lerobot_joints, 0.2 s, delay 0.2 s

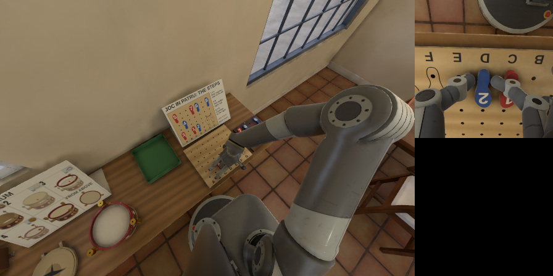R joints -31 47 36 128 -74 31 -68, 228 361 845, -2 0 -100, -100 -3 2, 24, tips 0 -26 176, 30 109 168, 0 21 177, -30 109 168. Torso joints 836. Base. Head 56 62. Camera -24 210 1685, 26 38 -89, 83 -56 0
{"j1.pos": -31.1, "j2.pos": 46.9, "j3.pos": 36.1, "j4.pos": 128.1, "j5.pos": -74.1, "j6.pos": 31.4, "j7.pos": -68.3, "grip.pos": 16, "thumb_x.pos": 0.0, "thumb_y.pos": -26.4, "thumb_z.pos": 176.0, "index_x.pos": 30.3, "index_y.pos": 109.3, "index_z.pos": 168.4, "middle_x.pos": 0.0, "middle_y.pos": 21.4, "middle_z.pos": 177.3, "ring_x.pos": -30.3, "ring_y.pos": 109.3, "ring_z.pos": 168.4, "t1.pos": 835.8, "forward.pos": 0.0, "left.pos": 0.0, "turn_left.pos": 0.0, "pan.pos": 56.0, "tilt.pos": 62.5}

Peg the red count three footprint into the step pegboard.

{"j1.pos": -25.8, "j2.pos": 44.4, "j3.pos": 40.2, "j4.pos": 127.6, "j5.pos": -69.1, "j6.pos": 35.2, "j7.pos": -77.1, "grip.pos": 18, "thumb_x.pos": 0.0, "thumb_y.pos": -26.4, "thumb_z.pos": 176.8, "index_x.pos": 30.3, "index_y.pos": 118.2, "index_z.pos": 162.0, "middle_x.pos": 0.0, "middle_y.pos": 24.9, "middle_z.pos": 178.7, "ring_x.pos": -30.3, "ring_y.pos": 118.2, "ring_z.pos": 162.0, "t1.pos": 835.7, "forward.pos": 0.0, "left.pos": 0.0, "turn_left.pos": 0.0, "pan.pos": 55.9, "tilt.pos": 62.4}
